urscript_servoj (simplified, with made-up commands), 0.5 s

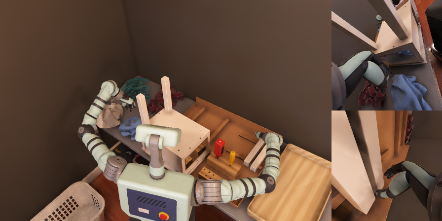R joints 48 65 -20 64 107 -54 -80, 684 -476 59, 61 -31 -73, 40 91 -5, 46, tips 12 10 104, 18 68 105, 4 69 105. L joints 76 79 -28 82 157 -117 -8, 533 332 281, -1 1 -100, -24 97 1, 0, tips 18 -37 67, 15 -39 104, 5 -37 62. Torso joints 150. Base. Camera -488 -314 1373, 67 27 -69, 29 -95 -9
right: servoj([0.8409, 1.1276, -0.3559, 1.1167, 1.8737, -0.9391, -1.3880])
right: rq_move(110)
right: set_thumb([0.012, 0.010, 0.104])
right: set_index([0.018, 0.068, 0.105])
right: set_middle([0.004, 0.069, 0.105])
left: servoj([1.3215, 1.3845, -0.4916, 1.4287, 2.7353, -2.0410, -0.1377])
left: rq_move(255)
left: set_thumb([0.018, -0.037, 0.067])
left: set_index([0.015, -0.039, 0.104])
left: set_middle([0.005, -0.037, 0.062])
set_torso([0.150])
set_base([0.000, 0.000, 0.0000])

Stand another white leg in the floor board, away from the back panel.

right: servoj([0.8252, 1.0915, -0.3505, 1.0877, 1.8632, -0.9147, -1.4336])
right: rq_move(109)
right: set_index([0.018, 0.069, 0.105])
right: set_middle([0.004, 0.068, 0.105])
left: servoj([1.3215, 1.3836, -0.4920, 1.4282, 2.7346, -2.0409, -0.1375])
left: set_index([0.014, -0.040, 0.105])
left: set_middle([0.004, -0.036, 0.062])
set_base([0.000, 0.000, 0.0001])
